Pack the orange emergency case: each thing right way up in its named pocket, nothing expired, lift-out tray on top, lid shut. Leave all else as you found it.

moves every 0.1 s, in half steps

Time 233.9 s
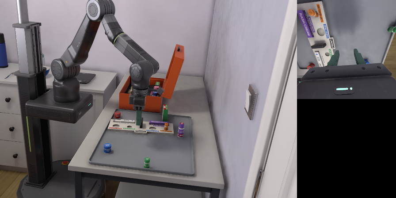C522 R496648533501600500497500400047e446537592

R411502433
R411504433
R415510436
R420518440
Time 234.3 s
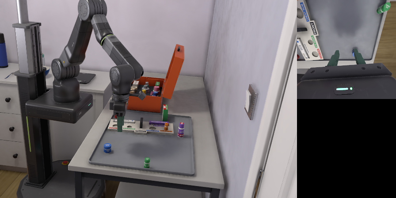C522 R478650519501600501497501400047e439537584

R433528451
R451536466
R475536484
R494530497
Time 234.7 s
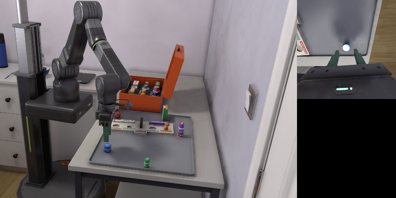C522 R467657510501600501497501400047e437540576

R498516501498500501500
R498504501
hold
hold
